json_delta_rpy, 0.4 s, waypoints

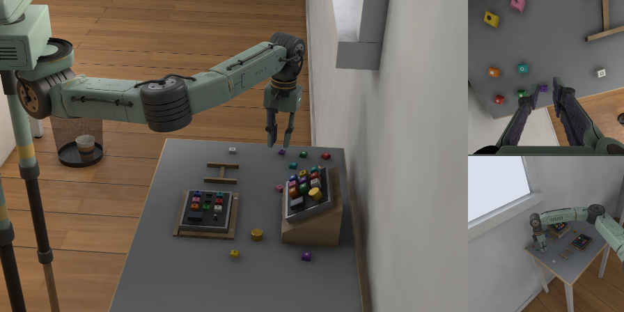R 781 37 859, -1 0 -100, -92 38 1, 26. Base. Camera 602 -1417 1694, 4 85 -52, 100 -3 2

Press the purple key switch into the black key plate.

{"arm": {"position": {"x": 8.4, "y": 10.6, "z": -6.0}, "rotation": {"roll": 0.4, "pitch": -0.4, "yaw": -0.5}}, "base": {"forward": -0.1, "left": 0.0, "turn_left": 0.0}}
